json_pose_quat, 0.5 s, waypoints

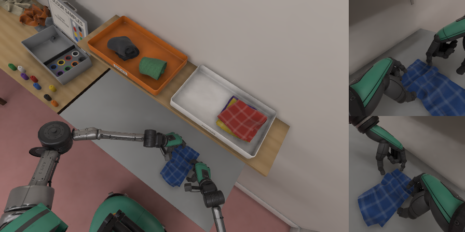R 519 -62 64, -10 30 -95, 92 40 3, 40, tips 15 9 124, 15 84 125, 6 43 74, -10 40 66, -22 39 59. L 560 42 61, -11 -33 -94, -94 35 -1, 40, tips 15 -9 124, 15 -84 126, 6 -44 74, -10 -41 66, -22 -40 59. Base. Camera 321 16 978, 38 15 -91, 58 -81 11
{"right": {"position": [0.519, -0.062, 0.064], "rotation": [0.128, -0.539, -0.826, -0.101], "gripper": 0.040, "thumb": [0.015, 0.009, 0.124], "index": [0.015, 0.084, 0.125], "middle": [0.006, 0.043, 0.074], "ring": [-0.010, 0.040, 0.066], "little": [-0.022, 0.039, 0.059]}, "left": {"position": [0.560, 0.042, 0.061], "rotation": [0.141, 0.562, -0.808, 0.105], "gripper": 0.040, "thumb": [0.015, -0.009, 0.124], "index": [0.015, -0.084, 0.126], "middle": [0.006, -0.044, 0.074], "ring": [-0.010, -0.041, 0.066], "little": [-0.022, -0.040, 0.059]}, "base": [0.000, 0.000, 0.000]}

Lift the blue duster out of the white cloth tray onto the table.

{"right": {"position": [0.491, -0.046, 0.059], "rotation": [0.095, -0.370, -0.923, -0.056], "gripper": 0.039, "middle": [0.007, 0.043, 0.074], "little": [-0.021, 0.039, 0.059]}, "left": {"position": [0.578, 0.029, 0.053], "rotation": [0.113, 0.427, -0.895, 0.068], "gripper": 0.039, "thumb": [0.015, -0.010, 0.124], "little": [-0.022, -0.040, 0.060]}}
